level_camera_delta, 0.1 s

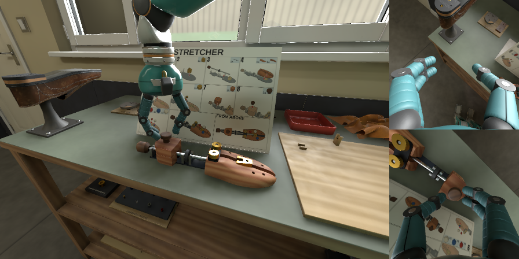R -69 169 323, 0 100 -1, -93 -1 -37, 31, tips 0 -24 145, 12 24 147, -12 23 146. L -395 -5 263, -23 78 58, 93 0 37, 69, tips 0 44 145, 12 -43 147, -12 -43 147. Base. Head -7 28. Camera 255, 0 46 89, 100 0 0

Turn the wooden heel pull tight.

R500501501500447501501t500500500i500500500m500500500 L500500500500500500501t500500500i500500500m500500500 B500500500 E500500
